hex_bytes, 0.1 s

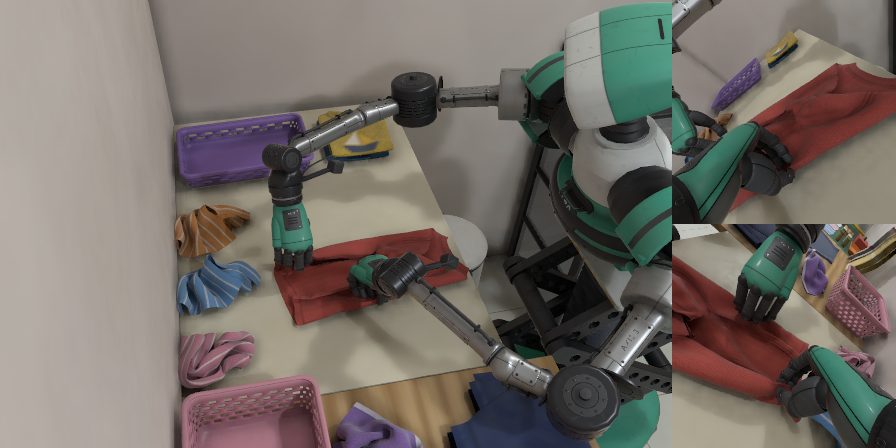R -70 967 904, -3 98 21, 21 21 -95, 0, tips 15 43 122, 20 57 125, 5 55 124, -13 51 122, -27 54 110. L 84 995 827, -3 100 5, 35 6 -94, 7, tips 15 -36 124, 21 -58 125, 4 -58 125, -12 -59 121, -28 -61 109. Base. Camera 1772, 0 69 72, 100 0 0

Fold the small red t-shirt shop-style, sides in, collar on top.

80383B80D8407EE7E0FFF800800800800800800800800800800800800800800800800800800800800800E95800800800800800800800800800800800800800800800800800800
